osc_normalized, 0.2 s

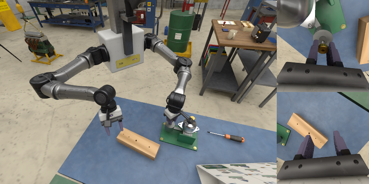R 576 -329 252, 41 -7 -91, -17 -99 0, 51. L 623 -2 135, 0 1 -100, 3 -100 -1, 23. Base. Camera 909 -386 787, -63 36 -69, 51 86 -2

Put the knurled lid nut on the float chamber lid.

[0.000, 0.000, 0.000, 0.000, 0.000, 0.000, -0.08, -0.003, -0.002, -0.025, 0.000, 0.000, 0.000, 0.67, 0.000, 0.000, 0.000]
